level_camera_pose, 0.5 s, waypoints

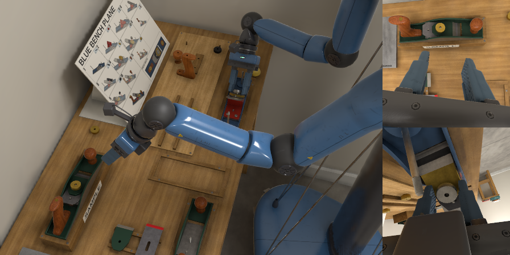R 155 1208 1075, -20 71 -68, 90 -15 -42, 36. L -201 1016 690, -57 82 8, 43 21 88, 50. Base. Camera 1269, 0 80 60, 100 0 0
R539802519480571432590485458036 L450754423443582508543521588050 B500500500

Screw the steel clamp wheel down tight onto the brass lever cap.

R539802519480571432575556536036
